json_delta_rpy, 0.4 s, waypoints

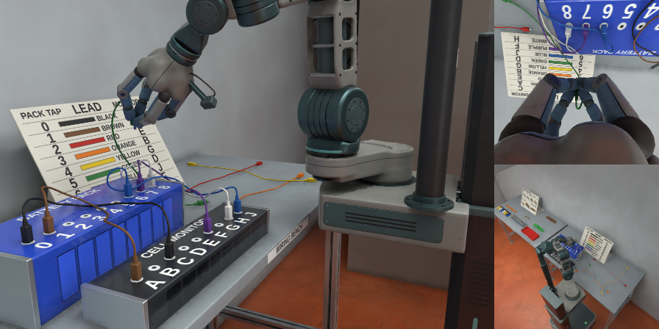R 467 367 255, 68 -5 -73, 50 76 42, 5, tips 0 -8 156, 9 0 157, 0 17 155, -17 0 155. Base. Camera -119 1043 360, 45 -87 -23, -89 -46 -1

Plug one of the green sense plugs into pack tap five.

{"arm": {"position": {"x": -10.9, "y": 70.7, "z": -57.5}, "rotation": {"roll": 2.8, "pitch": -1.0, "yaw": 1.8}, "grip": 0.00, "thumb": {"thumb_x": 0.0, "thumb_y": 19.3, "thumb_z": -13.2}, "index": {"index_x": -30.4, "index_y": 0.0, "index_z": -23.2}, "middle": {"middle_x": 0.0, "middle_y": -28.5, "middle_z": -18.7}, "ring": {"ring_x": 27.4, "ring_y": 0.0, "ring_z": -17.8}}}
